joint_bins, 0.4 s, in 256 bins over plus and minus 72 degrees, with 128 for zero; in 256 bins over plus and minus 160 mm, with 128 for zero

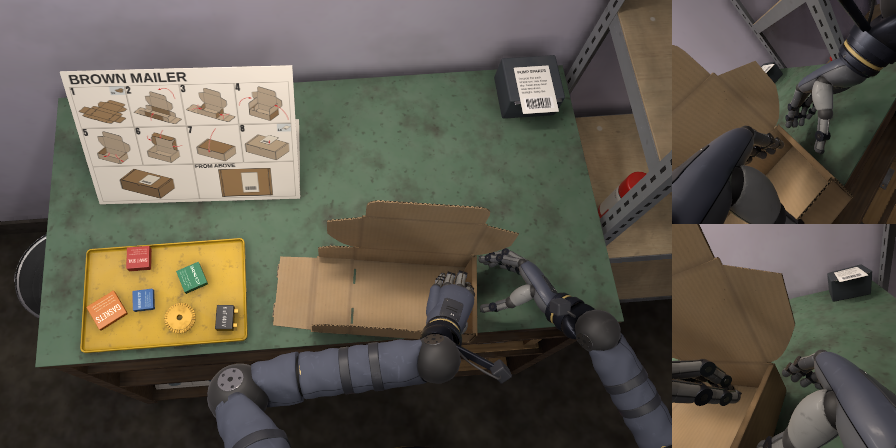R joints 8 31 -18 110 47 -48 51, 530 -121 55, 11 78 -61, 99 -16 -3, 82, tips 16 1 125, 21 97 126, 4 99 125, -12 98 122, -28 98 105. L joints 60 24 -81 117 25 -77 65, 472 -44 87, 11 -8 -99, -89 43 -13, 96, tips 15 12 123, 22 -104 125, 4 -106 125, -13 -106 122, -28 -101 104. Torso joints 680. Base. Camera 213 201 1266, 36 -3 -93, -8 -100 0

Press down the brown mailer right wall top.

129 127 123 139 107 109 139 228 127 120 126 128 130 127 128 128 128 128 128 128 128 128 128 140 139 125 109 184 162 51 255 128 128 128 128 128 128 128 128 128 128 128 128 128 128 128 129 128 128 128
